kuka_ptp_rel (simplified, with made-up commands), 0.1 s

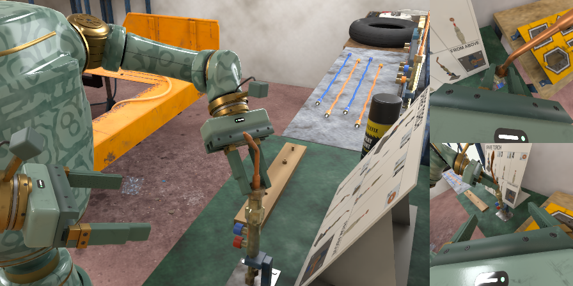R joints 87 71 -85 139 -131 30 -155, 428 -115 286, 54 75 -37, 81 -58 0, 110. L joints 72 38 -61 114 80 -84 55, 537 76 231, 55 -44 -71, -62 -78 1, 26. Torso joints 374. Base. Camera 719 -432 602, -39 78 -48, 90 44 -1

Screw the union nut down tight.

R: PTP_REL {A1 0.00, A2 -0.07, A3 0.00, A4 -0.03, A5 -0.04, A6 0.04, A7 0.03}
L: PTP_REL {A1 -0.48, A2 0.83, A3 1.29, A4 -2.76, A5 5.72, A6 3.76, A7 -11.88}
L: GRIP(22.6)
